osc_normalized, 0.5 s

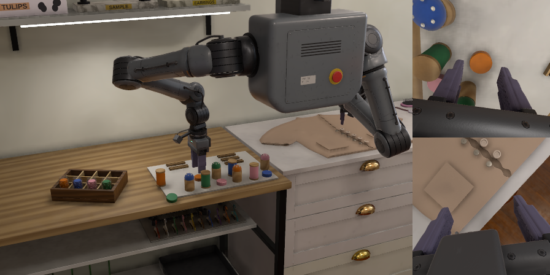R 307 -470 149, 36 -31 -88, -64 -77 0, 94. L 342 218 60, 0 0 -100, 100 1 0, 52. Camera -1267 833 812, 87 -35 -35, -38 -92 -2

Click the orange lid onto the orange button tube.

[0.000, 0.000, 0.000, 0.000, 0.000, 0.000, -1.00, 0.002, 0.000, -0.212, 0.000, 0.000, 0.000, -0.10]
